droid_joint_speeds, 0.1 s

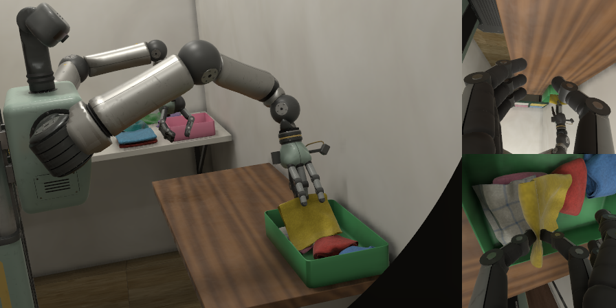R joints 117 3 -139 70 -74 32 -122, 633 -200 117, -1 -34 -94, -4 -94 34, 0, tips 0 -12 145, 23 78 145, 0 6 146, -23 77 145. L joints 136 76 -129 94 -84 44 -71, 460 403 190, 0 -58 -82, 100 0 0, 33, tips 0 27 145, 23 -24 147, 0 -25 147, -23 -24 147. Torso joints 647. Base. Camera 53 -1603 686, 27 92 -27, 95 -30 -9

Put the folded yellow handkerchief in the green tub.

[0.00, 0.00, 0.00, 0.00, 0.00, 0.00, 0.00, 1.00, 0.000, 0.000, 0.000, 0.000, 0.000, 0.000, 0.000, 0.000, 0.000, 0.000, 0.000, 0.000, 0.00, 0.00, 0.00, 0.00, 0.00, 0.00, 0.00, 0.73, 0.000, 0.000, 0.000, 0.000, 0.000, 0.000, 0.000, 0.000, 0.000, 0.000, 0.000, 0.000, 0.000, 0.000, 0.000, 0.00]
